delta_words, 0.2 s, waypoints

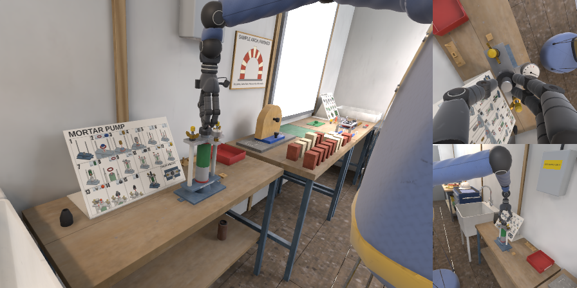R -19 223 910, 2 100 2, 37 2 -93, 28, tips 0 -26 177, 15 25 178, -15 24 178. Base. Camera 528, 3 33 94, 100 -9 0

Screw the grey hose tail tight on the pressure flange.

R left 1 near 1 ccw 24 tipright 1 open 1t500499500i500500500m500500500
